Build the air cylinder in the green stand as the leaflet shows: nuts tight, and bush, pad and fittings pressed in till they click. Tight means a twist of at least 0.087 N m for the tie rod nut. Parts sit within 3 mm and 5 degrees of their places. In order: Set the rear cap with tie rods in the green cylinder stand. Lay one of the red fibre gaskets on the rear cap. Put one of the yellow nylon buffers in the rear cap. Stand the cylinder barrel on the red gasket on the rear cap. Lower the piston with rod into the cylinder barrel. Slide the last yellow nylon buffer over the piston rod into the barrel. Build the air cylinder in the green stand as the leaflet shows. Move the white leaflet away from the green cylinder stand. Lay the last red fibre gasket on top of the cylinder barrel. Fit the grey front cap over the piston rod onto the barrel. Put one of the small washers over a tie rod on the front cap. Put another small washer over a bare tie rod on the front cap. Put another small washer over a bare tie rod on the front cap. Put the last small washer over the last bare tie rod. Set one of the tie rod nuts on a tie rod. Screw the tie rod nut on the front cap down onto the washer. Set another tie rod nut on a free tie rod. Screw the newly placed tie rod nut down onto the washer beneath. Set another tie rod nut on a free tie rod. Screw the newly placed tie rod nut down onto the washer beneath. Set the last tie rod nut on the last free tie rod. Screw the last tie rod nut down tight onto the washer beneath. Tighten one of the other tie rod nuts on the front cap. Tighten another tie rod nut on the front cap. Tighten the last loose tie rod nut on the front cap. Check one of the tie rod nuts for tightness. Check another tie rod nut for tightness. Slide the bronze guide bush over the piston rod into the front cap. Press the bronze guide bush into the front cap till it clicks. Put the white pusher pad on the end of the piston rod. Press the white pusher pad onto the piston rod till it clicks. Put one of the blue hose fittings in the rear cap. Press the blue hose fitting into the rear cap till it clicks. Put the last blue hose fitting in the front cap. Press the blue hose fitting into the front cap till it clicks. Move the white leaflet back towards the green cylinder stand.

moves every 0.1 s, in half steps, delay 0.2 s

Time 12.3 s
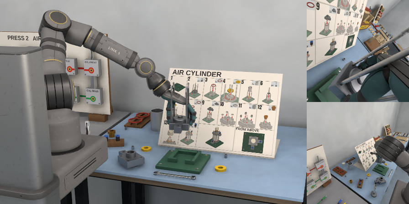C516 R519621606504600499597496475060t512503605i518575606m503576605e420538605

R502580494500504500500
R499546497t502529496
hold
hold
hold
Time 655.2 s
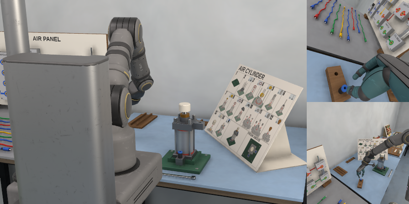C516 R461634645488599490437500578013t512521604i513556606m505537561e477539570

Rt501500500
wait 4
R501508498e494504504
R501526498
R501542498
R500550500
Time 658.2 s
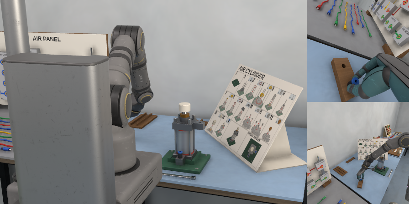C516 R461645645488599490437500578004t513527604i513549606m505537560e479546574

R502484501m500500497
R502466501
R502438501
R501416498m500500498
R501388498
R501370498
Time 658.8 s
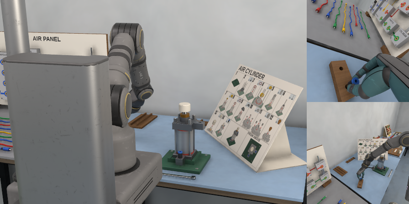C516 R461640645488599490437500578004t513527604i513549606m505537555e478543573

R501358498
R503356499
R503354499
R509356495500502500500
R539370475500512500500
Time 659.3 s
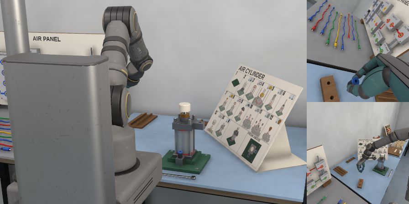C516 R461613645488599490437500578004t513527604i513549606m506537554e474530563

R576390450500526500500
R614420427500538500500
R634446412499546502500
R644470407499548502500
R648484405499550502500
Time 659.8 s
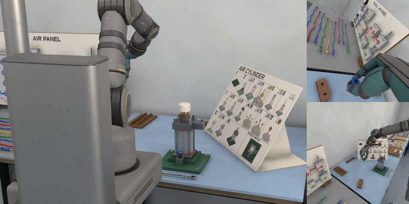C516 R471587638487599492447500585004t513527604i513549606m506537554e474520549

R648496405498550499500
R648504405498550499500
R648512405498550499500
R647522406498550499500
R642540408498548499500
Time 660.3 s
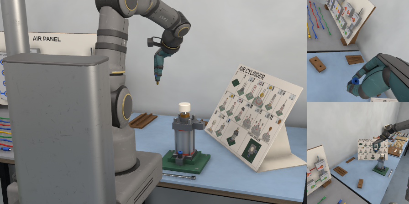C516 R499583620484599497478499598004t513527604i513549606m506537554e476514532

R627560417498544499500
R591588441500532500500
R551606467500518500500e529516543
R520602489
R508582497499502497500
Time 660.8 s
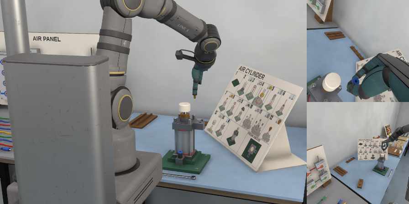C516 R529590601484599502513500599004t513527604i513549606m506537554e480514531

R503548499
R500522500
hold
hold
hold
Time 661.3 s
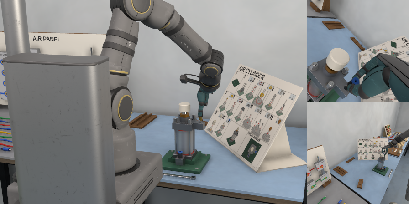C516 R533608598485599503518500598004t513527604i513549606m506537554e484517538

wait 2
R502506501
R502514501
R500518500
R500518500
R500514500
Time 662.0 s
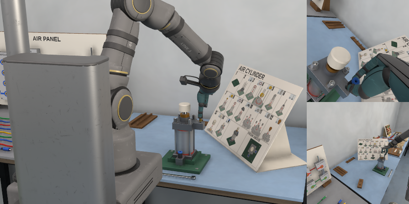C516 R533610598485599503518500598004t513527604i513549606m506537554e485517539

R502514501
hold
Rt502511497m500501499
hold
hold
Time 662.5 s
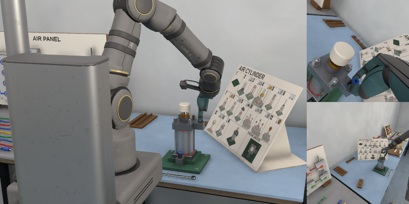C516 R533613598485599503519500598004t513527604i513549606m506537554e486518540

Rt501506498i501494498
Rt499500500i500501500m500499501
Rt499499500
Rt500499500i500502500
Rt500498500i500502500
Rt500497500i500503500
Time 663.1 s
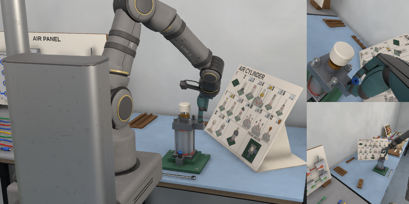C516 R533613598485599503518500598006t514525605i513551606m506537554e486518540

Rt499493500i499508500m500500502
Rt499496500i499506500
Rt500498500m500499506
Rt500501500m500500504
Rm500501503
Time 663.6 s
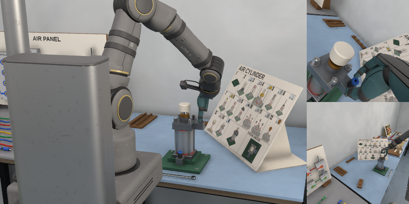C516 R533613598485599503518500598015t513520605i513558606m506537556e486518540

Rm500500502
Rm500500502
hold
Rm500500502
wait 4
R499500502
hold
hold
R500490500
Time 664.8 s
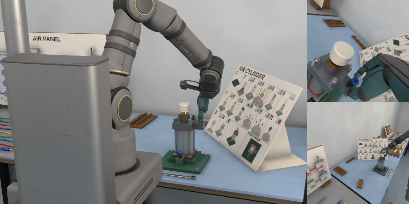C516 R533613598485599503518500598014t513521605i512558606m506537562e486518540

R498478499
R498470499
R498470499
R500480500
hold
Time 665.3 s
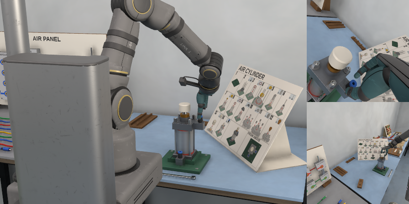C516 R533609598485599503518500598014t513521605i512558606m506537562e485517539

hold
hold
Rt500504500i501495500
Rt500506500i501492500
hold
Rt500506500i501492500
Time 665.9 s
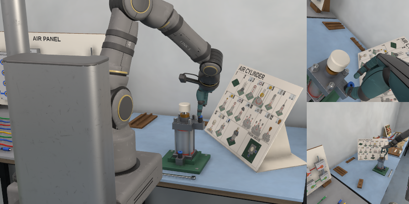C516 R533608598485599503518500598013t513521605i513558606m506537562e484517537

Rt500505500i501493500
Rt500505499i501493499
Rt499506500i500494499
Ri500496499
Rt500504500
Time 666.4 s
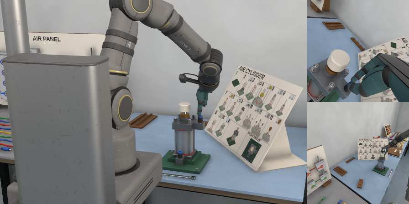C516 R533608598485599503518500598000t513529605i514546606m506537562e484517537

Ri500497499
Rt501507498i501493498m500500499
Rt501508497i502491497m500500497
Rt501505498i501495498
Rm500500497
R502502501t500505499m500500498
R502508501t500504499i499500500m500500499
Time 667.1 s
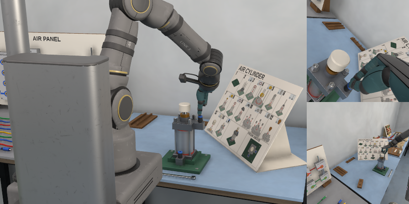C516 R533608598485599503518500598000t513534605i515542605m506537560e484517537

R502514501i500501500m500500501
R500518500t500504499i500502501m500500503
R500522500t501506498i501498499
R500528500t500507498m500500501
R500532500t501509498i501494498m500500498
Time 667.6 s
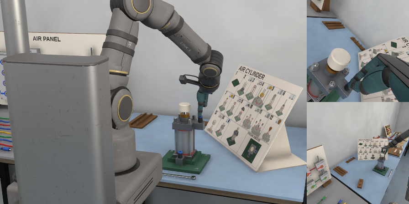C516 R533609598485599503519499598000t512533605i514541605m506537559e484517538

R499532502t500510497i501492497
Rm500500497
hold
Ri501492497m500500497
hold
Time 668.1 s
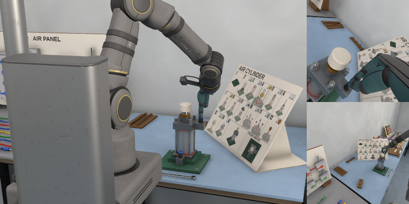C516 R534609598486599504519498598000t513532605i515541605m506537558e485517539

hold
R495522502m500501498
R495510502
R495498502
R496484500
R500470500
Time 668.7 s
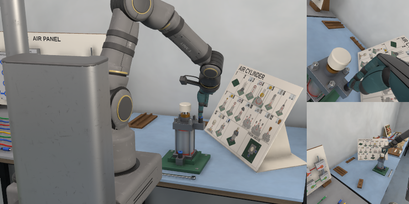C516 R533609598485599503519499598000t513532605i515540605m506538554e485517539

R500462500t501506499i500499500m500499502
R500472500m500499504
Rm500499505
Rt501506498i500497499
R502500501m500500502
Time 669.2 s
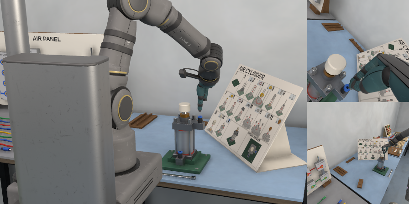C516 R533604598485599503519500598000t512533605i515542605m506537557e482516536

Rt501505498i500498499
Ri501496499
R500490500i501497499
R500472500
R500458500t501506498i501496498
R502456501i500496498m500500499
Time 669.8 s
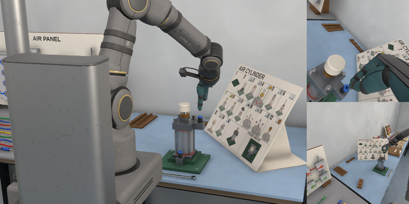C516 R533603598485599503518500598000t512534605i515542605m506537560e482516535

R502466501m500500498
Ri500496499
hold
Rt501504499
hold
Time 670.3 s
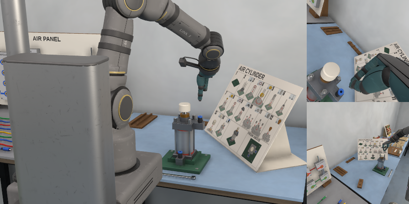C516 R533595598485599503518500598000t512535604i514544606m506537558e480514532

hold
Rt501503498i500499499
Rt500492501i500511502m499499509
Rt500477502i500529502m498505528
Rt499465501i502537501m498535545
Rt501463499i504534498m498548539
Rt501473496i504522496m497546520
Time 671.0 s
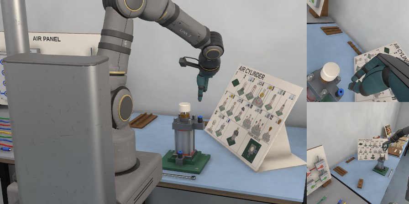C516 R533595598485599503518500598004t512527605i514553607m506535568e480514532

Ri502512497m502528504
Rm501513499
hold
Rt501499500i500501500 B504500500
Rt500499500 B515501500
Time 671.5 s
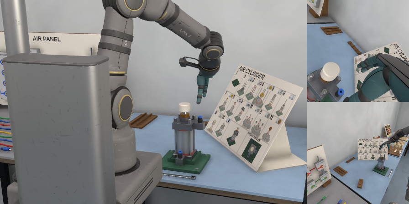C516 R533595598485599503518500598081t513490603i518589604m503588606e480514532

B531501500
Rt499501500 B546502500
B557502500
B561502500
B559502500
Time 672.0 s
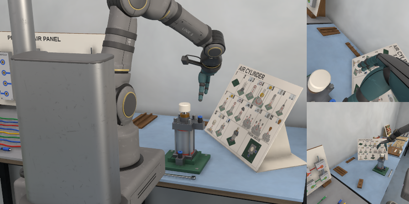C516 R536595608485599503518499598081t513489603i518588605m503590605e483514542

B551502501
B539501501
B523501500
hold
R498496495
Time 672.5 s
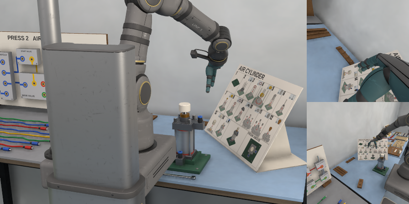C516 R544596634485599503518500598081t513490603i518588605m503590605e492514567

hold
hold
hold
hold
hold
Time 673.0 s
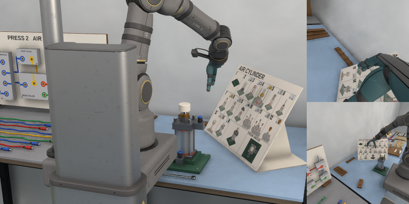C516 R545595635485599503518500598081t513490603i518588605m503590605e492514569

R513478501498506499500t500509502i500496501m500496500
R525458502496514498500t500515502i500490501m500490500
R550442504494526498500t500516501i500488500m500488500
R570442504493538497500t500512500i500492499m500488500
R585450506491544496500t500508500i500492499m500488500
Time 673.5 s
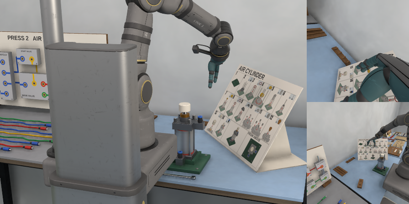C516 R547591636485599503523501597070t513499605i518581606m503584605e492514569

R591458506491548496500i500496500m500494500
R591468506488548497500t500503500i500495500m500495500
R591474506488548497500t500504500i500499500m500500499
R591478506487546499500t500508499i500497500m500499500
R591482506489546500500t500499500i500499500
